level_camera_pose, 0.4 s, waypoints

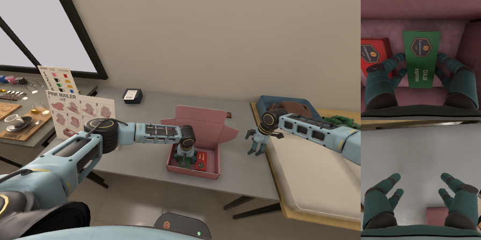R 382 598 342, 0 100 0, -19 0 -98, 78, tips 19 -47 131, 19 47 131, -19 47 131, -19 -47 131. L 27 662 300, 0 100 0, -98 0 18, 64, tips 19 40 131, 19 -40 131, -19 -39 131, -19 39 131. Base. Camera 1481, 0 75 66, 100 0 0
R595650336500600500481500402078t500500500i500500500m500500500r500500500 L507666325500600500402500518064t500500500i500500500m500500500r500500500 B500500500

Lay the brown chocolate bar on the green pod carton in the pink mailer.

L507663325500600500402500518066t500501500i500499500m500498500r500502500
